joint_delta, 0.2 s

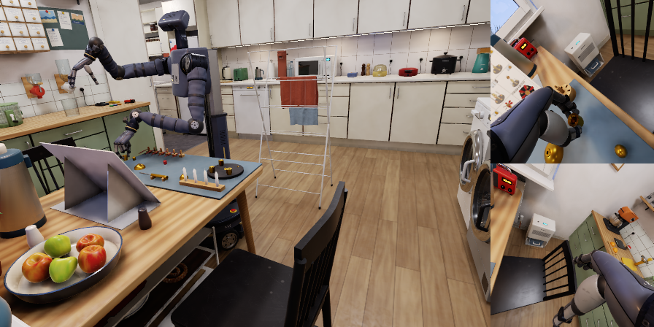R joints 85 19 -57 90 49 -103 55, 608 -59 1187, 0 0 -100, 100 0 0, 96, tips 15 -12 123, 21 106 124, 4 106 125, -13 107 122, -28 104 102. L joints 12 15 -26 105 -7 -82 44, 523 171 814, 0 0 -100, -96 -28 0, 18, tips 15 -30 124, 24 -63 126, 6 -63 125, -10 -41 58, -21 -40 53. Torso joints 740. Base. Camera 719 1753 1270, -48 -80 -35, -84 53 -7

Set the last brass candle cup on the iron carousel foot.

L463504549551452431562485t502485496i499509498m500505498r500499498l500500500 B500500500
